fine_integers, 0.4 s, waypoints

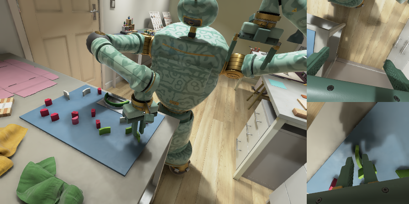R 584 -61 804, 0 0 -100, 78 -63 0, 18. L 344 227 1077, 0 0 -100, 0 100 0, 110. Base. Camera 977 78 1218, -81 -21 -55, -34 93 15
58418,-6123,80410,28330,13520,3,1811,34421,22650,107665,26,-31398,6,11000,0,0,0

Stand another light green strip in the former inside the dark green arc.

58483,-6131,80410,28333,13507,25,711,34409,22653,107658,26,-31405,4,11000,-5,2,-6
